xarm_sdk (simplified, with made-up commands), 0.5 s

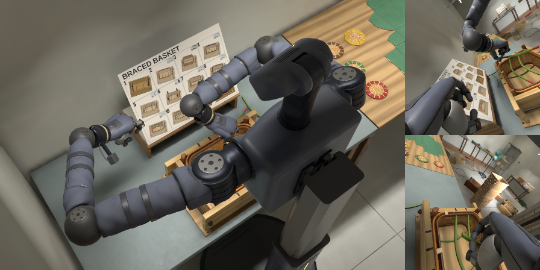R 313 -17 988, 1 -7 -100, -70 -71 5, 0, tips 17 38 106, 19 52 108, 7 45 63, -10 43 56, -20 38 54. L 440 265 1082, 5 -30 -95, -16 94 -31, 7, tips 17 -31 107, 18 -64 108, 6 -43 74, -10 -40 66, -22 -39 60. Base. Camera -335 554 2410, 42 -30 -86, -59 -81 0
right.set_servo_cartesian([313.0, -16.7, 988.5, 177.4, -3.2, -44.6])
right.set_gripper_position(0)
right.move_thumb(17.4, 37.9, 105.6)
right.move_index(19.5, 52.1, 107.8)
right.move_middle(6.7, 44.8, 62.9)
right.move_ring(-9.9, 43.1, 56.2)
right.move_little(-20.4, 38.0, 54.3)
left.set_servo_cartesian([440.2, 264.9, 1082.0, -162.0, 0.1, -170.2])
left.set_gripper_position(66)
left.move_thumb(17.3, -30.9, 106.6)
left.move_index(17.8, -63.6, 108.0)
left.move_middle(6.1, -43.2, 74.0)
left.move_ring(-10.2, -40.0, 65.8)
left.move_little(-21.6, -38.7, 59.7)
base.move(0.0, 0.0, 0.0)

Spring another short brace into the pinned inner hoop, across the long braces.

right.set_servo_cartesian([327.8, 12.6, 916.4, 177.6, -3.3, -20.6])
right.move_thumb(20.0, 54.2, 95.5)
right.move_index(22.6, 36.6, 96.5)
right.move_middle(6.7, 44.9, 62.9)
right.move_ring(-10.0, 43.3, 55.8)
right.move_little(-19.9, 38.1, 54.5)
left.set_servo_cartesian([440.1, 264.6, 1082.0, -162.0, 0.1, -170.2])
left.set_gripper_position(70)
left.move_thumb(17.4, -30.0, 106.4)
left.move_index(17.8, -63.3, 107.9)
left.move_middle(5.8, -43.6, 74.1)
left.move_ring(-10.3, -40.0, 65.7)
left.move_little(-21.4, -38.6, 59.7)
base.move(-0.1, 0.0, 0.0)
